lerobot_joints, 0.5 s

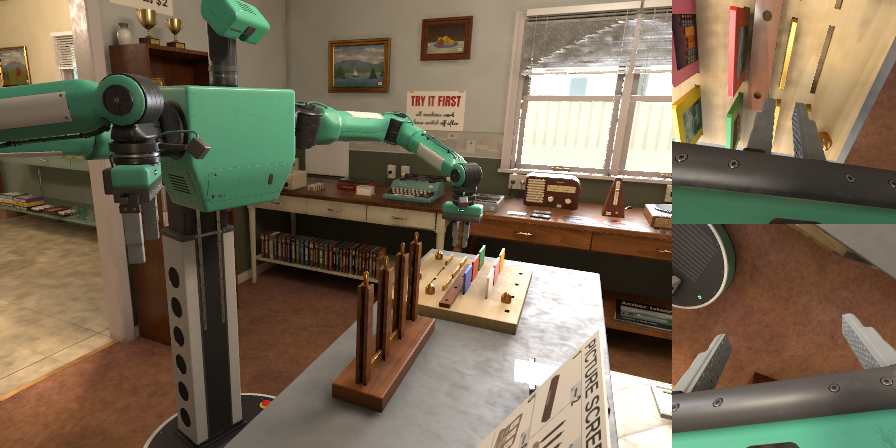R joints 105 81 -95 123 -83 97 -12, 436 -410 321, 0 0 -100, 82 -58 0, 110. L joints 71 85 -90 104 84 -71 -54, 460 545 120, 0 -1 -100, -96 -29 0, 18. Torso joints 724. Base. Camera 1106 -704 527, -66 71 -25, 73 68 1
{"right_j1.pos": 104.5, "right_j2.pos": 81.3, "right_j3.pos": -94.5, "right_j4.pos": 123.2, "right_j5.pos": -82.9, "right_j6.pos": 96.9, "right_j7.pos": -12.5, "right_grip.pos": 100, "left_j1.pos": 71.0, "left_j2.pos": 85.3, "left_j3.pos": -90.1, "left_j4.pos": 104.0, "left_j5.pos": 84.3, "left_j6.pos": -71.5, "left_j7.pos": -53.9, "left_grip.pos": 16, "t1.pos": 723.6, "forward.pos": 0.0, "left.pos": 0.0, "turn_left.pos": 0.0}

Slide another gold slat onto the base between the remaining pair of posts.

{"right_j1.pos": 104.5, "right_j2.pos": 81.3, "right_j3.pos": -94.6, "right_j4.pos": 123.1, "right_j5.pos": -82.9, "right_j6.pos": 96.9, "right_j7.pos": -12.5, "right_grip.pos": 100, "left_j1.pos": 66.7, "left_j2.pos": 87.9, "left_j3.pos": -91.2, "left_j4.pos": 95.5, "left_j5.pos": 86.6, "left_j6.pos": -65.3, "left_j7.pos": -65.6, "left_grip.pos": 16, "t1.pos": 723.6, "forward.pos": 0.0, "left.pos": 0.0, "turn_left.pos": 0.0}
